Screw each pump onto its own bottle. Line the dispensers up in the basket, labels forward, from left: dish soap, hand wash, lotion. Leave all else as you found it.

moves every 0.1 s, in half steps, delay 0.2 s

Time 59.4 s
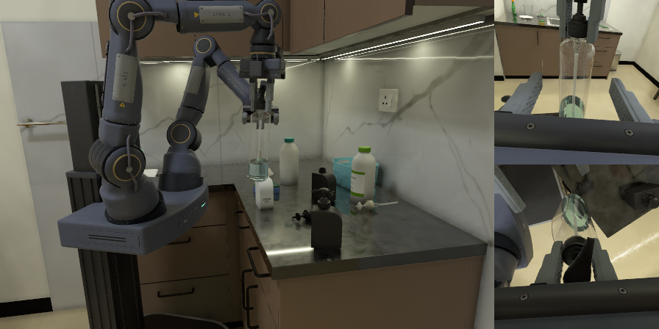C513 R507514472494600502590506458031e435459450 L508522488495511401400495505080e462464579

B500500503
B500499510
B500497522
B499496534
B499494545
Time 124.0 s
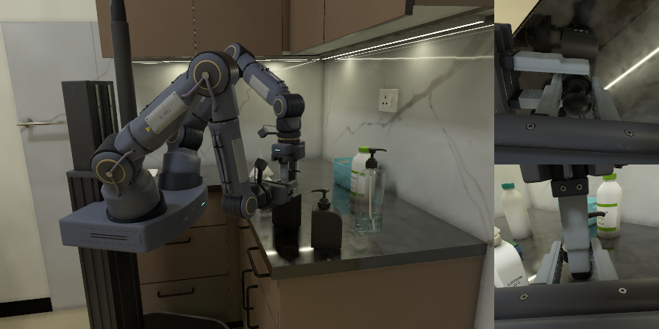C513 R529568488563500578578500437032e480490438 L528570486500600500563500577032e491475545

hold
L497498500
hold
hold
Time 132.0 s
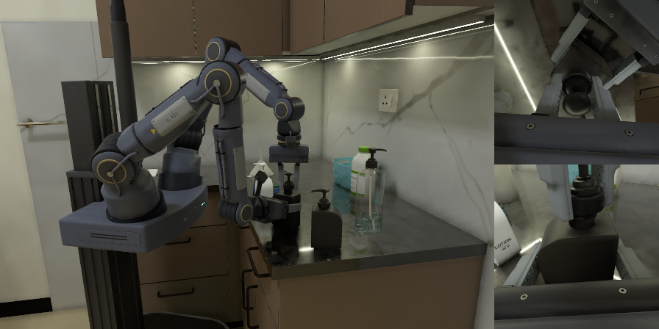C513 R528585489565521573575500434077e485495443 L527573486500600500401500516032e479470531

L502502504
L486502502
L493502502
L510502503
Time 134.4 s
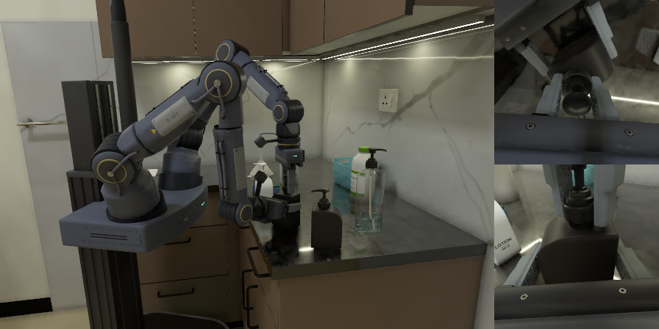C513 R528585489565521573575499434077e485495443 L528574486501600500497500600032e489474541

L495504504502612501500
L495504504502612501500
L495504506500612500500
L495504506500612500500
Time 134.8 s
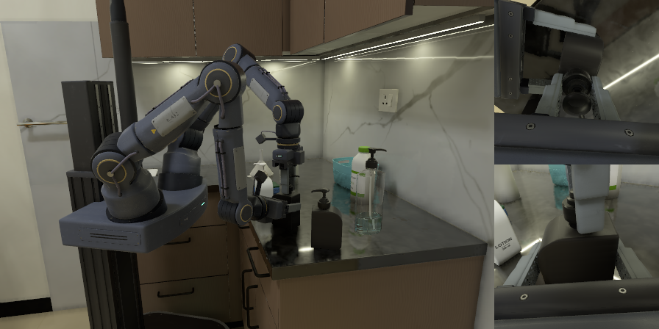C513 R528585489565521573575499434077e485495443 L528575486500600499570500571032e494477546

R501500498502500501500 L497504508502612501500
L498504506502614501500
L498504506500612500500
L498504506500612500500
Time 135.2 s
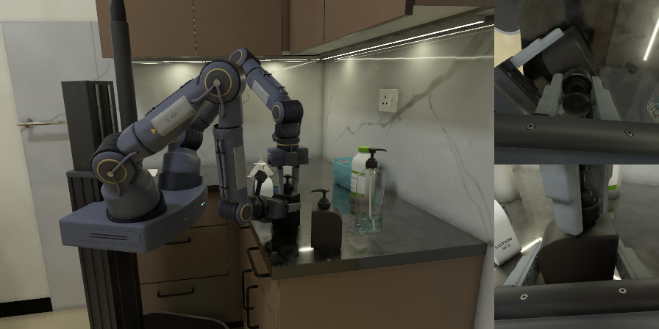C513 R528585489564521574575499434077e485495443 L527575486500600499600500499032e498481550

L500504507500612500500e526526522
L501504506501614498500
L501504506501614498500
L501504506501614498500
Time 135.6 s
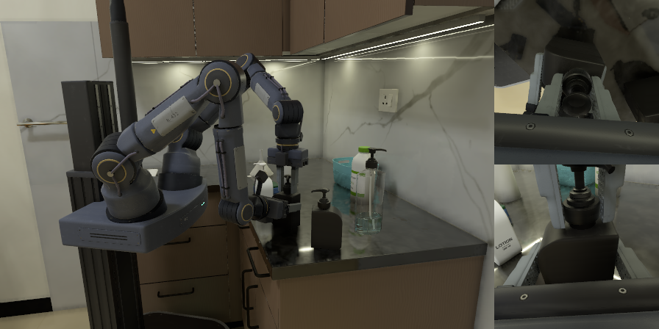C513 R528585489564521574575500434077e485495443 L527575486500600499570500429032e502485554

L502504504500610500500
L502504504500612500500e524532518
L502504504500614500500
L502504501500612500500
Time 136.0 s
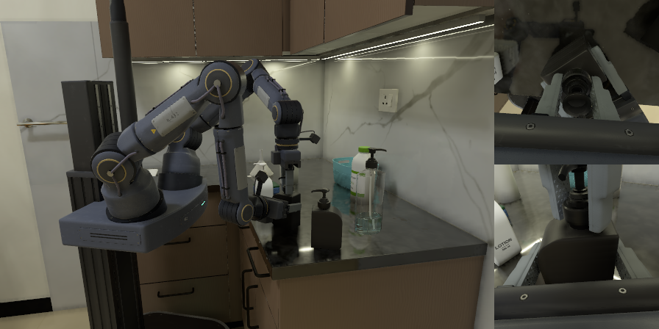C513 R528585489564521574575500434077e485495443 L527575486500600500508500400032e505488556

L502504501500612500500
L500504500500604500500
R497500500 L500504500498570499500
L500504500498530499500
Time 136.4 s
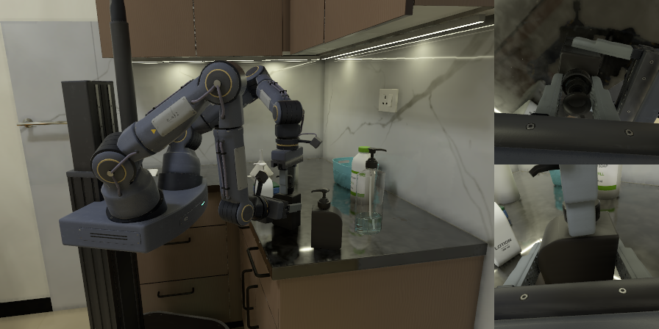C513 R528585489565521573575500434077e485495443 L527575487500600500427500431032e509495560

hold
hold
L498498499
hold
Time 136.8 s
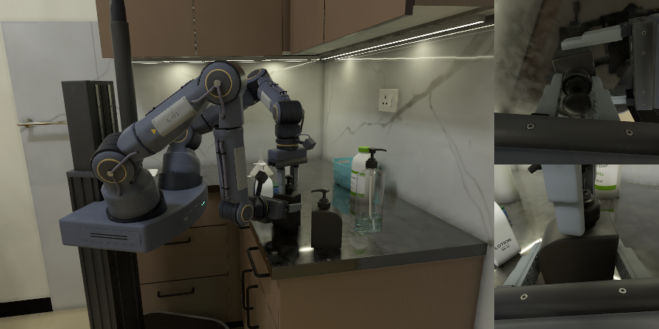C513 R528585489565521573575500434077e485495443 L527575487500600500414500449032e510495560

hold
hold
L497498500500500500512
R497500500
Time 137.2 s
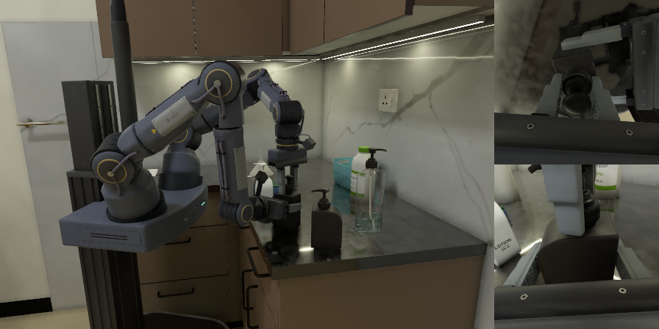C513 R528585489565521573575500434077e485495443 L527575487500600500414500449032e510495560

hold
hold
hold
L500500500
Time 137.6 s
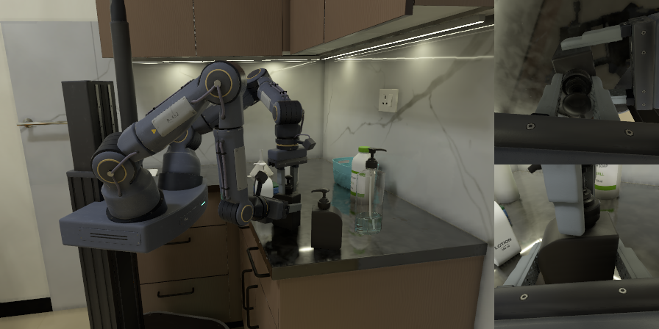C513 R528585489565521573575500434077e485495443 L527575487500600500414500449034e510495560

L500500500500498500500
L500502500500466500500
L498502499500424500500
L498500499500396500500
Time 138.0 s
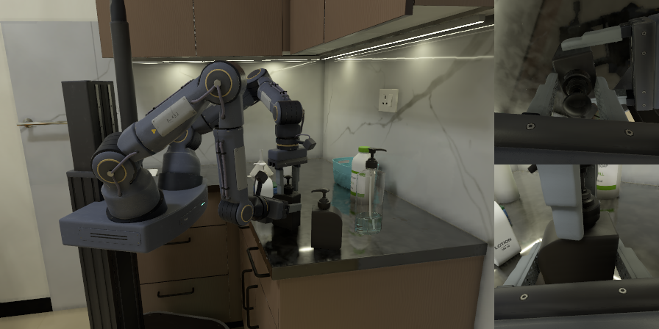C513 R528585489565521573575500434077e485495443 L527575487500600500414500448044e510495560

L497500500500390500500
L497498500500388500500
L497498500500390500500
L499498502500390500500e488484486
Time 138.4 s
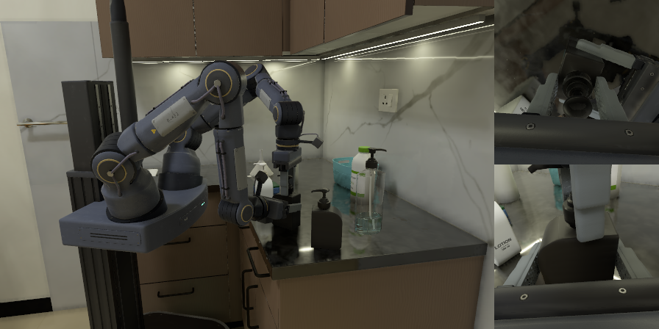C513 R528585489565521573575500434077e485495443 L527576486500600500472500404044e506489557

L499500502500390500500
L497500500500392500500
L497498500500390500500
L497498500500390500500
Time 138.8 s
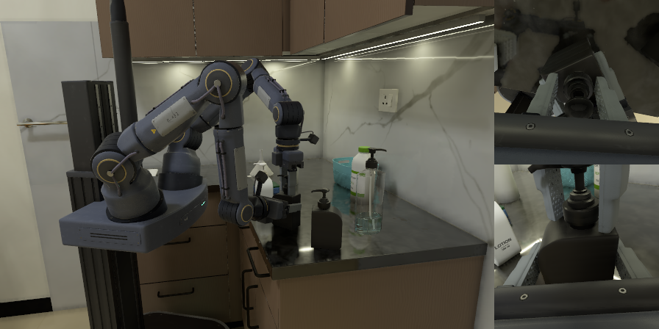C513 R528585489565521573575500434077e485495443 L527576486500600500540500408044e504486555

L498498499500390500500
L498498499500392500500
L500498500500392500500
L499498502500392500500
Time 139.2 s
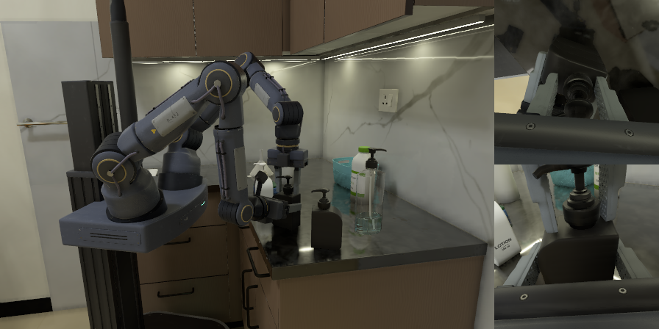C513 R528585489565521573575500434077e485495443 L527576486500600500596500473044e498481550

L499498502500390500500
L499498502500388500500
L499500502500388500500e484490481
L499500502500388500500
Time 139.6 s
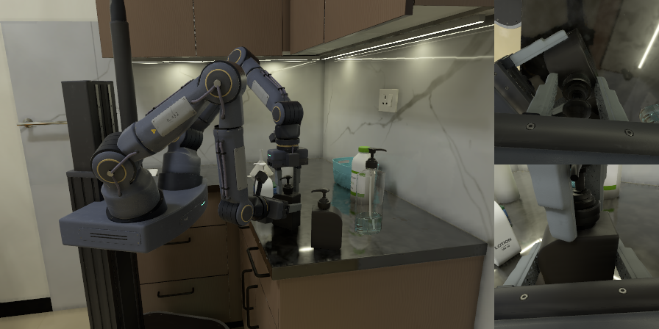C513 R528585489565521573575500434077e485495443 L527575486500600500588500548044e493477545

L499500502500392500500
L498498499500390500500
L498498499500392500500
L499498502500426500500
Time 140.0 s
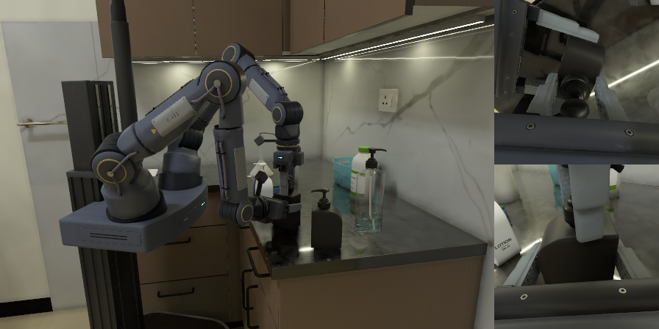C513 R528585489565521573575500434077e485495443 L527576486500600500536500593044e491475542

L499498502500466500500
hold
hold
hold
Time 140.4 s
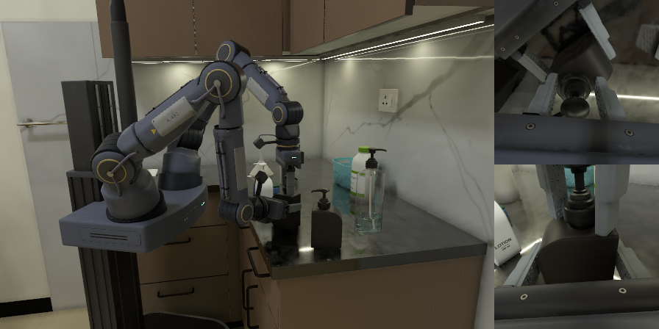C513 R528585489565521573575500434077e485495443 L527575486500600500484500599044e487473539

hold
hold
L499500502
hold
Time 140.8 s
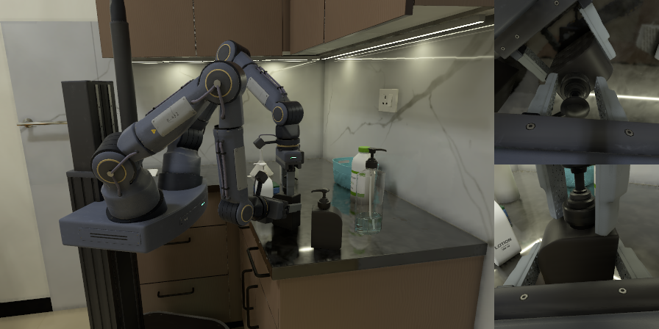C513 R528585489565521573575500434077e485495443 L527575486500600500484500599044e487474539

hold
hold
L499498502500500500460
L499498502500500500460
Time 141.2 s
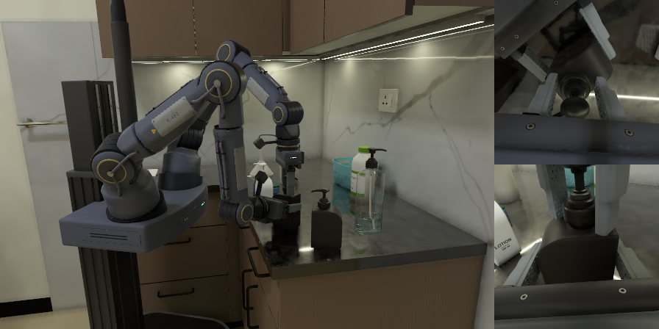C513 R528585489565521573575500434077e485495443 L527576486500600500484500599044e487474539

L499498502500500500460
hold
L499498502500500500462
hold
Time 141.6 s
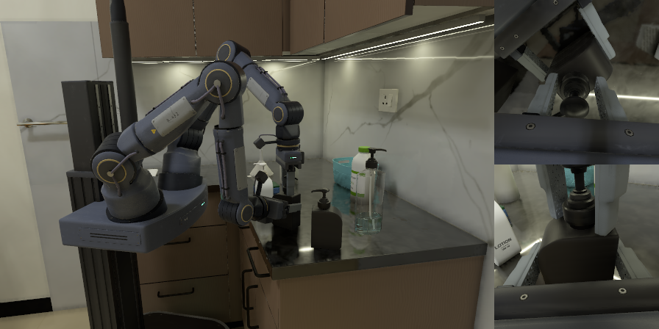C513 R528585489564521574575500434077e485495443 L527576486500600500485500599032e487474539

L498500503500516500500
L498500503500556500500
L498500503500594500500
L498500503500610500500
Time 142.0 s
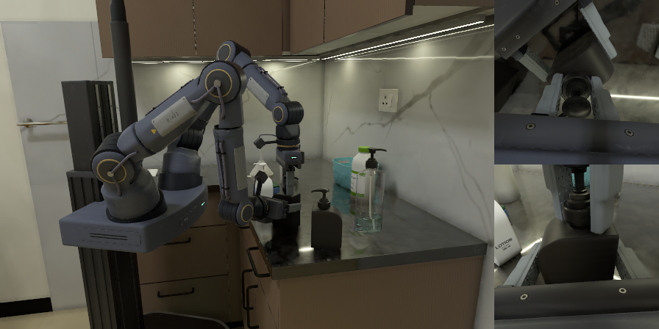C513 R528585489564521574575500434077e485495443 L527576486500600500493500600032e488474540

L498500503500614500500
L498500503500614500500
L498500503500612500500
L498500503500612500500
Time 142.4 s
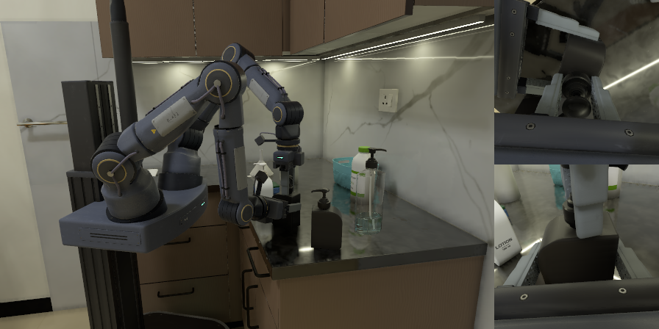C513 R528585489564521574575500434077e485495443 L527576486500600500564500576032e493477544

L498500503502614501500
L498500503502612501500e528524523
L498500503500614500500
L498500503500612500500
